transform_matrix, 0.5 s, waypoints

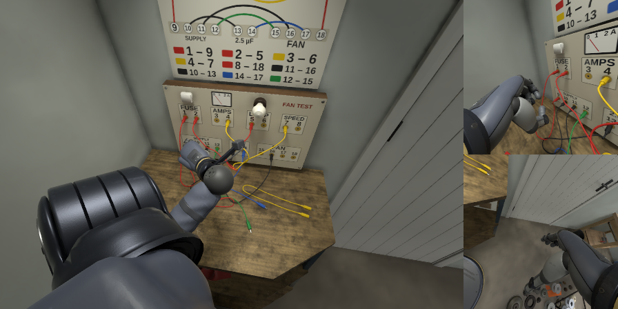R 360 -193 161, -14 -6 -99, 98 10 -14, 96, tips 15 -12 123, 21 106 124, 4 106 125, -13 107 122, -28 104 102. L 337 504 235, 39 53 -75, 28 -85 -45, 7, tips 18 -31 107, 18 -63 108, 7 -43 74, -10 -40 66, -21 -39 60. Base. Head 49 46. Camera 101 61 728, 46 53 -72, 76 -65 0
right matrix: -0.108 0.985 -0.137 0.360 0.993 0.101 -0.057 -0.193 -0.043 -0.142 -0.989 0.161; gripper: 0.096; thumb: 0.015 -0.012 0.123; index: 0.021 0.106 0.124; middle: 0.004 0.106 0.125; ring: -0.013 0.107 0.122; little: -0.028 0.104 0.102
left matrix: 0.878 0.275 0.391 0.337 0.031 -0.849 0.528 0.504 0.477 -0.452 -0.754 0.235; gripper: 0.007; thumb: 0.018 -0.031 0.107; index: 0.018 -0.063 0.108; middle: 0.007 -0.043 0.074; ring: -0.010 -0.040 0.066; little: -0.021 -0.039 0.060
base: 0.000 0.000 0.000
head: 0.860 0.799

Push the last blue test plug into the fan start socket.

right matrix: -0.108 0.985 -0.137 0.360 0.993 0.101 -0.058 -0.192 -0.043 -0.142 -0.989 0.160
left matrix: 0.798 -0.240 0.553 0.358 -0.359 -0.926 0.117 0.420 0.484 -0.292 -0.825 0.185; thumb: 0.018 -0.030 0.107; index: 0.017 -0.063 0.108
head: 0.857 0.798
